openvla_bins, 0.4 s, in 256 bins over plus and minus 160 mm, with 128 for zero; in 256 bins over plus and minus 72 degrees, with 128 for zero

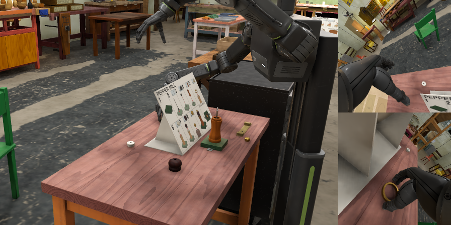R -22 30 1889, -4 94 33, -43 29 -86, 59, tips 13 3 105, 20 77 106, 5 73 105, -8 34 56, -18 32 50. L -68 -280 1450, -4 94 34, 100 1 9, 81, tips 13 10 103, 18 -89 104, 3 -90 105, -11 -90 102, -24 -88 86. Base. Camera 690, 4 -94 -34

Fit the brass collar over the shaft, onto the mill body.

128 128 128 128 128 128 159 128 131 128 128 126 128 128 123 128 128 128 128 128 128 128 128 128 128 128 128 128 255 128 128 128 128 128 128 128 128 128 128 128 128 128 128 128 128 128 128
